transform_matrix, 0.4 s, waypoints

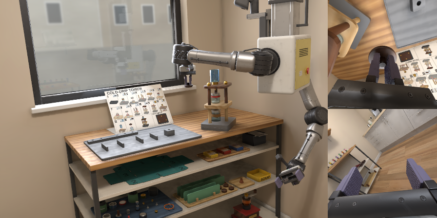R -97 238 682, -7 100 5, 85 8 -52, 94. L 563 56 1100, 0 0 -100, 81 59 0, 14. Base. Camera -512 1635 1344, 62 -76 -21, -78 -62 -6
right matrix: 0.524 0.849 -0.068 -0.097 -0.006 0.083 0.997 0.238 0.852 -0.521 0.049 0.682; gripper: 0.094
left matrix: -0.589 0.808 0.000 0.563 0.808 0.589 -0.003 0.056 -0.002 -0.001 -1.000 1.100; gripper: 0.014
base: 0.000 0.000 0.000

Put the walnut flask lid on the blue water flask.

right matrix: 0.524 0.849 -0.068 -0.098 -0.006 0.083 0.997 0.238 0.852 -0.521 0.049 0.682
left matrix: -0.573 0.819 -0.004 0.493 0.819 0.573 -0.005 -0.023 -0.001 -0.006 -1.000 1.205; gripper: 0.000
